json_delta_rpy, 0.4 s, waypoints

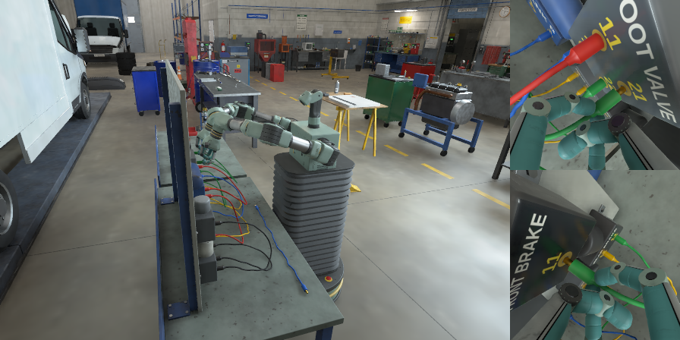R 659 -133 324, 45 0 -89, -89 0 -45, 16, tips 0 28 103, 9 3 135, -10 3 135. L 658 51 343, 45 1 -89, 89 1 45, 16, tips 0 -28 103, 10 -3 134, -9 -2 134. Base. Camera 829 1521 973, -27 -87 -42, -96 29 1

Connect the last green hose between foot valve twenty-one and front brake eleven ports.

{"right": {"position": {"x": 30.0, "y": -1.7, "z": 7.5}, "rotation": {"roll": 0.3, "pitch": -3.1, "yaw": 0.0}, "grip": 0.04, "index": {"index_x": -18.1, "index_y": -5.6, "index_z": -13.7}, "middle": {"middle_x": 19.1, "middle_y": -6.8, "middle_z": -16.0}}, "left": {"position": {"x": 31.3, "y": 3.6, "z": 6.2}, "rotation": {"roll": 0.0, "pitch": -3.0, "yaw": 0.0}, "grip": 0.04, "index": {"index_x": -19.3, "index_y": 5.1, "index_z": -14.8}, "middle": {"middle_x": 18.7, "middle_y": 6.6, "middle_z": -15.4}}, "base": {"forward": -0.4, "left": 0.0, "turn_left": 0.0}}
